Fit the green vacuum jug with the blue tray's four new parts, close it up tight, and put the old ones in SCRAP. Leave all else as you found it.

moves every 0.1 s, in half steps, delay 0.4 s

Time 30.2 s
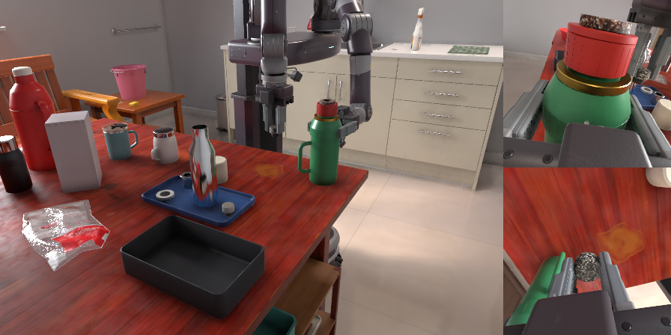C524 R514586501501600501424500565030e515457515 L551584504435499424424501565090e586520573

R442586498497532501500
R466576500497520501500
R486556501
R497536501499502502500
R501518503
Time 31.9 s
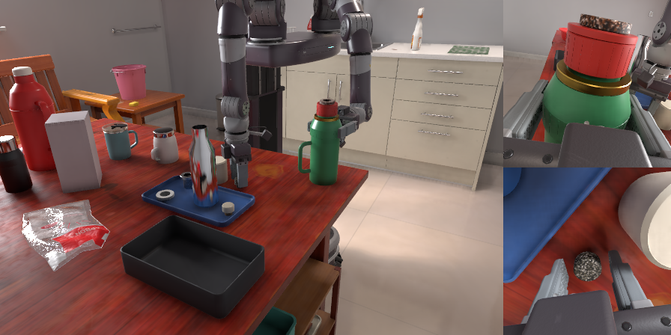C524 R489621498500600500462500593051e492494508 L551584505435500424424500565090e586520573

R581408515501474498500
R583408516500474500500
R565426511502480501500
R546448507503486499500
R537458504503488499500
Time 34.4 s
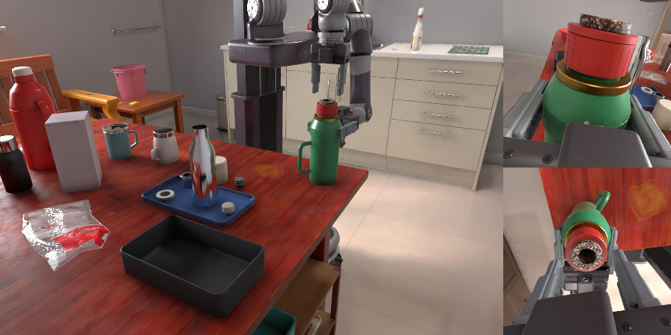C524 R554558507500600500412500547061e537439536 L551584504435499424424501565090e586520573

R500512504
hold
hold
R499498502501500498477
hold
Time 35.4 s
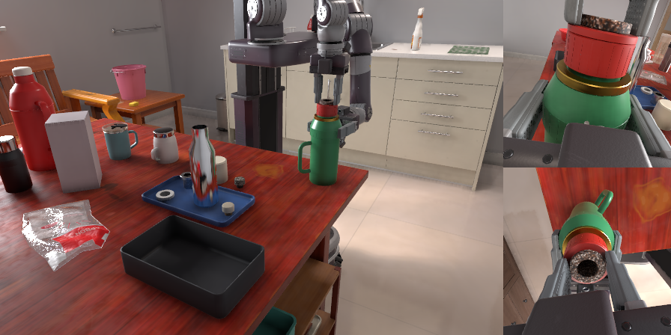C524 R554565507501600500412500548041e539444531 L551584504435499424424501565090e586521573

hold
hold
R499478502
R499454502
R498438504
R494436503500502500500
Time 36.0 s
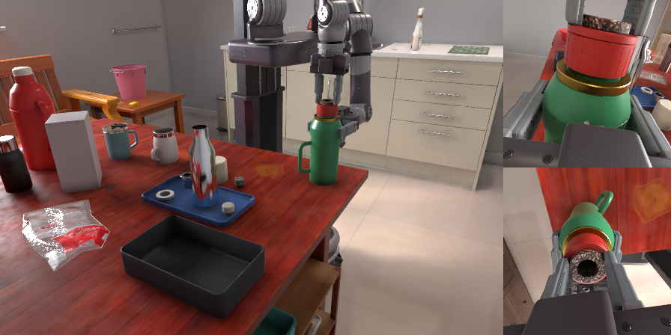C524 R554565507500600500412500548041e540444531 L551584504435499424424501565090e586521573

R481450494500514500500
R464472487500530500500
R444498478500548500500
R429520472500560500500
R423550469499562502500
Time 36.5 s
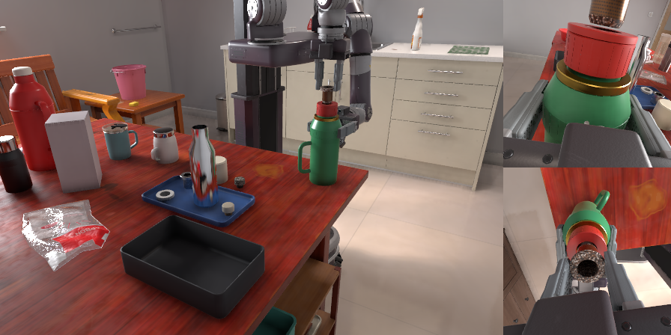C524 R554554507500600499412500548041e535437538 L551584505435499424424501565090e586521573

R425576470499558502500
R429594472499554502500
R431600476499552502500
R433602477499550502500
R434604475497550501500
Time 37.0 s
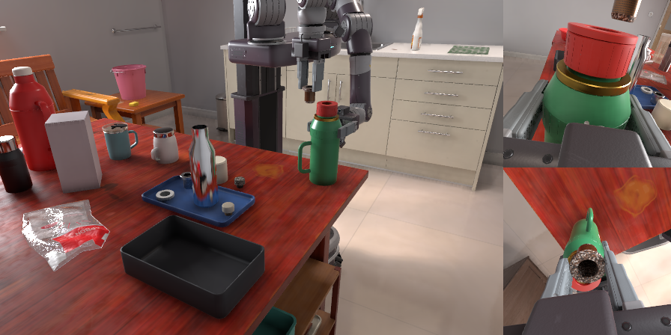C524 R538556500501600500440500580041e527438533 L551584504435499424424501565090e586520573

R432602474496550503500
R434602475496550503500
R434602475499550502500
R439598478499548502500
R456588485497534501500
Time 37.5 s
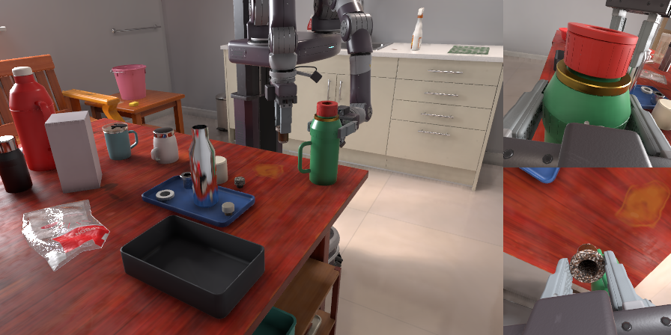C524 R520582492501600501484499599041e518458512 L551584505435500424424500565090e586520573

R477576492497518501500
R492556498
R499536502
R499516502
R499504502498500499520
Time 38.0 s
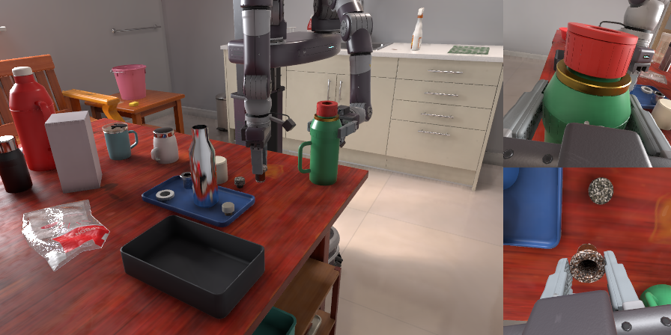C524 R503610485501600501527499596041e505487500 L551584505435500424424501565090e586520573

hold
hold
hold
hold
hold
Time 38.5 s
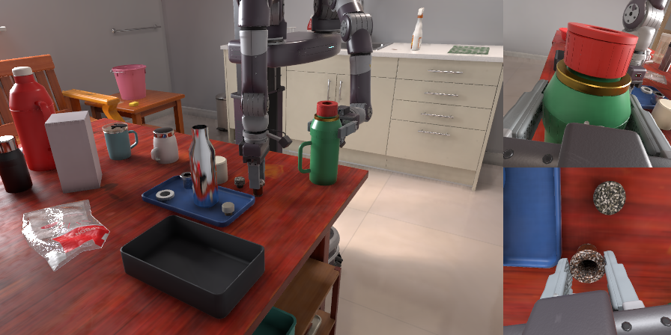C524 R503617485501600500529500596046e504491500 L551584505435500424424501565090e586520573

R501478503499500502500
R501456503499500502516
R504440502
R509434505502502501500
R521428512502506501500
R538420518502510501500
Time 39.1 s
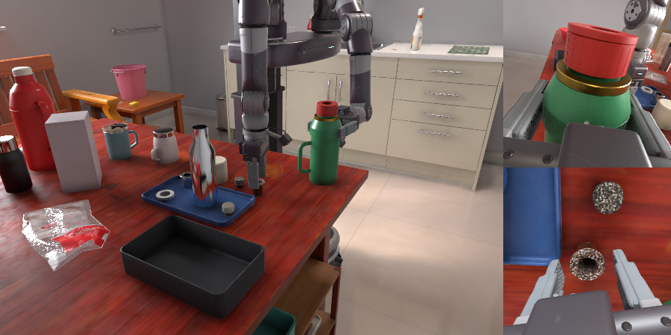C524 R503615485500600499529501596061e505490500 L551584504435500424424500565090e586520573

R553412524500514500500
R562404529500516500500
R565402531500518500500
R565402531502518501500
R570406534503518499500
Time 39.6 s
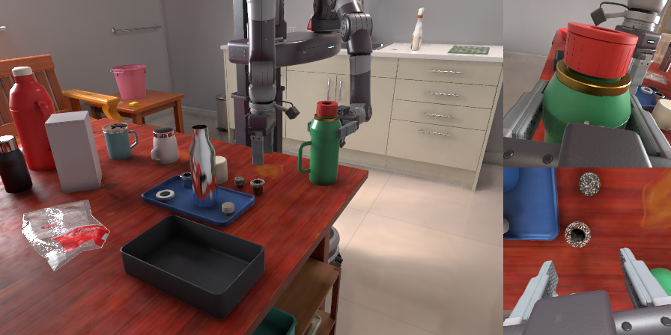C524 R509596487499600500534501594077e509473504 L551584504435499424424501565090e586520573

R577414535503518499500
R588430539501522498500
R597448544501524498500
R595466543501522498500
R584482539503518499500
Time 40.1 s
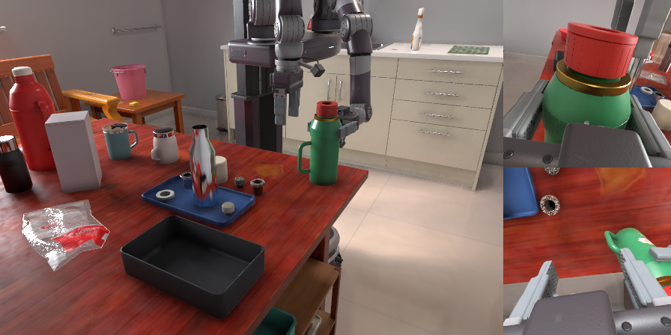C524 R527571495499600499548501587077e522450519 L551584504435499424424501565090e586521573

R565490531501514498500
R545494522501510498500
R523496513
hold
hold
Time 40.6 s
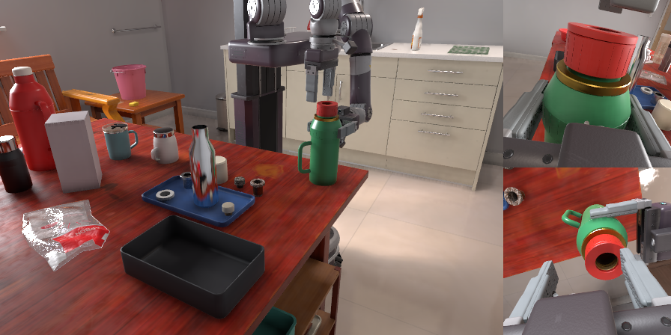C524 R550561505499600500564501577077e534441533 L551584504435499424424501565090e586521573

hold
R503514504
R503530504
R501540503
R500542504
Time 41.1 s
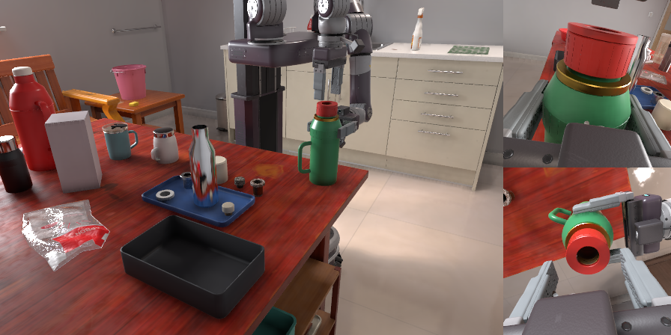C524 R554560507500600500566500575077e538441535 L551584504435499424424501565090e586520573

R500534504
R500524504
R501512503
hold
hold
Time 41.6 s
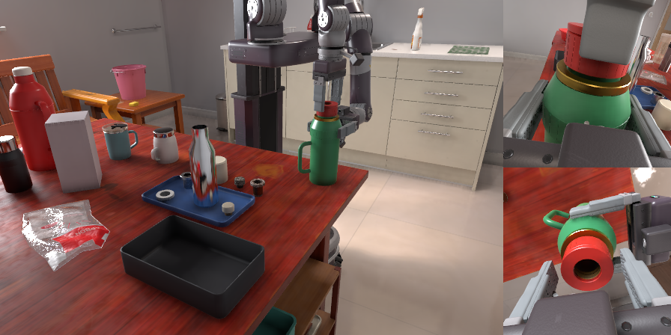C524 R554569507499600500566500575077e541447530 L551584504435499424424501565090e586520573

R499496502500500500472
hold
hold
hold
hold
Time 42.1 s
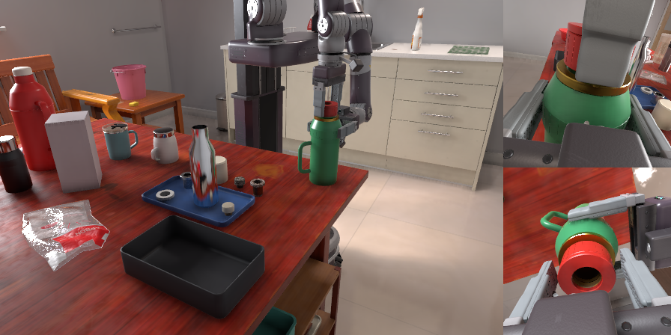C524 R554572507500600500566500575074e542449528 L551584504435499424424501565090e586520573

hold
R501498503498482499500
R501498503498458499500
R500498504500422500500
R499498502501392498500
R499498502501380498500
R501498503501378498500
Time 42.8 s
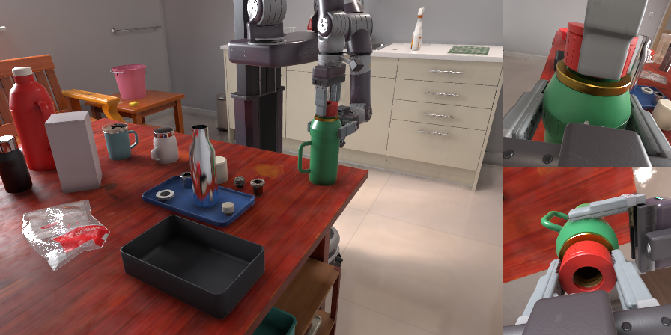C524 R554572507500600500563500577058e542449528 L551584504436499423423501564090e586520573

R500498504500380500500
R500498504501380498500
R501498503501380498500
R501498503503380499500
R501498503502380501500
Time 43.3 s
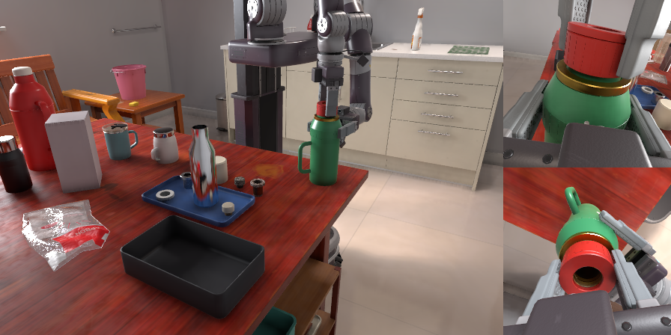C524 R554572507500600500476500597058e542449528 L551584504435499424424501565090e586520573

R500498504502378501500
R500498504503378499500
R498498504503378499500
R498498504502380501500
R500498504502380501500
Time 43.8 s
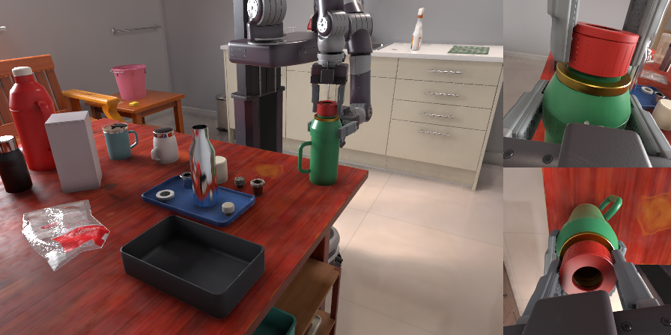C524 R554572507500600499402500522058e542449529 L551584504436499424424501564090e586520573

R500498504502378501500
R498498504502378501500
R498498504502378501500
R498498504500380500500
R501498503500380500500
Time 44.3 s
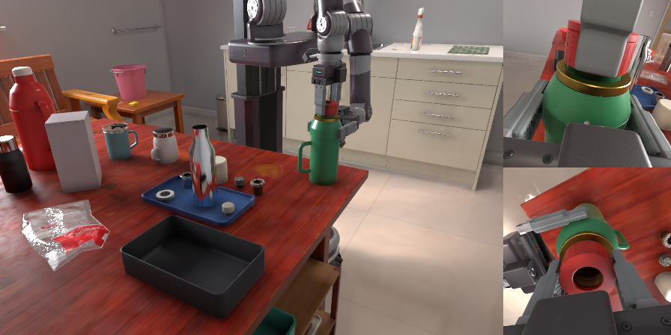C524 R554571507501600499437500422058e541449529 L551584504436499424424501564090e586520573

R501498503499378502500
R499498502499378502500
R499498502500378500500
R499498502500380500500
R499498502500384500500
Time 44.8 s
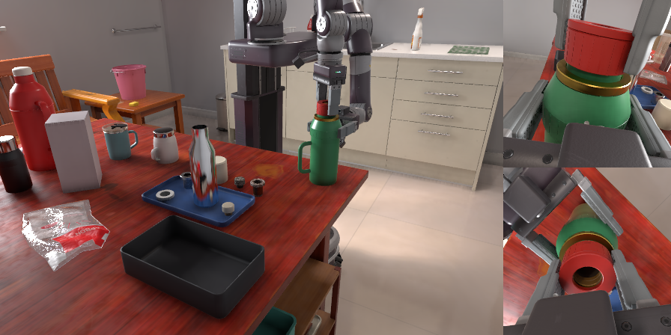C524 R554571507501600500542500409058e541449529 L551584505436499424424501564090e586520573

R501498503500410500500
R501498503500440500511
R499498502500470500500
hold
hold
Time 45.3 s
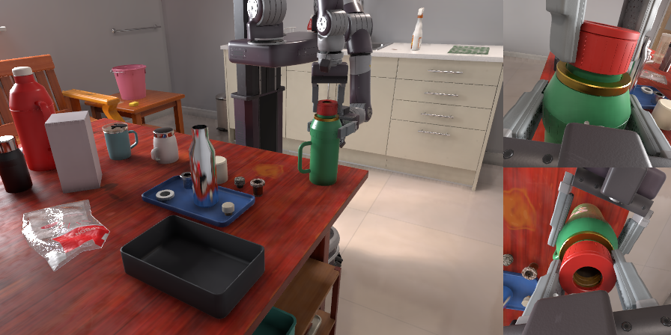C524 R554571507500600500600500506058e541449529 L551584504435499424424501565090e586520573

R500498504498508499500
R500498504497550501500
R501498503499594502500
R501498503500618500500
R499498502500622500500
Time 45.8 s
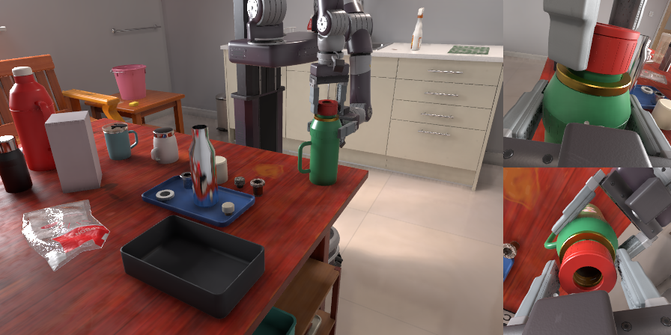C524 R554571507500600500597500525069e541449529 L551584504435499424424501565090e586520573

R499498502499622502500
R501498503499620502500
R500498504500620500500
R501498503500622500500
R499498502500622500500
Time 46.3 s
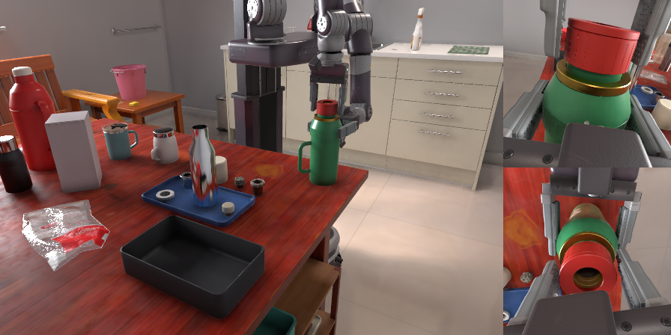C524 R554571507500600500585500448069e541449529 L551584504435499424424501565090e586520573

R498498504499622502500
R500498504499622502500
R500498504500622500500
R501498503500622500500
R499498502500620500500
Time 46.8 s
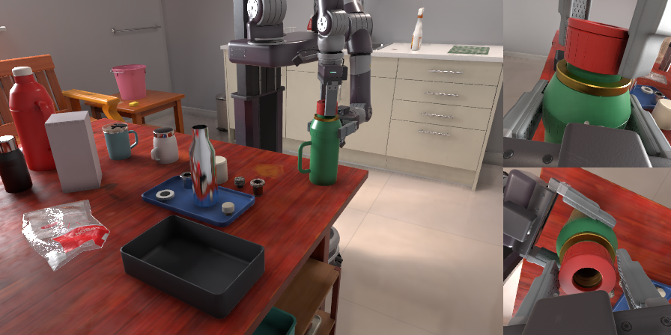C524 R554571507500600500490500400069e541449529 L551584504435499424424501565090e586520573

R499498502499622502500
R501498503499622502500
R501498503500622500500
R501498503498620499500
R499498502497622501500
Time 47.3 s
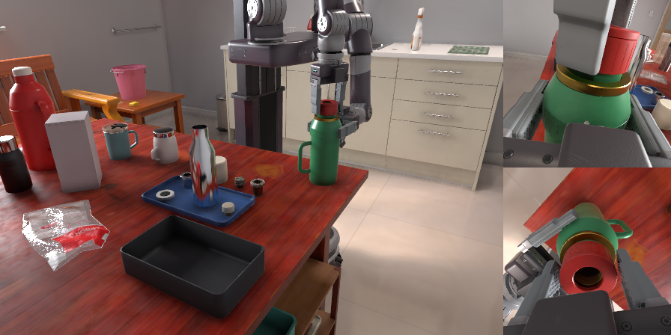C524 R554571507500600500406500465069e541449529 L551584504435499424424501565090e586520573

R500498504499622502500
R501498503500622500500
R501498503498620499500
R499498502497622501500
R499496502499616502500
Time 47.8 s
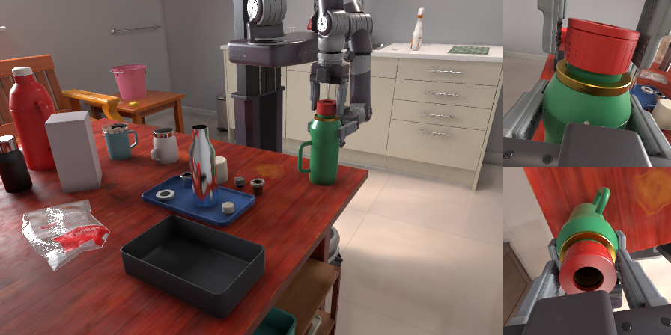C524 R554571507500600500428500569069e541449530 L551584504435500424424501565090e586520573

R501496503500592500500
R501498503500560500480
R499498502500530500500
R499498502
hold
